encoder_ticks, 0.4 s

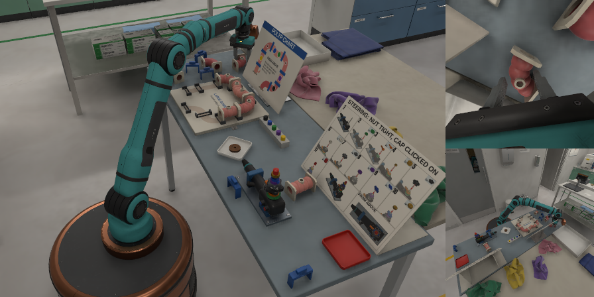R joints -14 28 69 0 83 -12, 904 215 894, 0 -1 -100, -44 90 0, 53. Base. Camera -420 -1108 1848, 52 58 -63, 74 -67 0
1884,2363,2837,2044,2991,1915,53,0,0,2048

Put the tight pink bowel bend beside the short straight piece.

1885,2363,2852,2044,2975,1914,53,0,0,2048
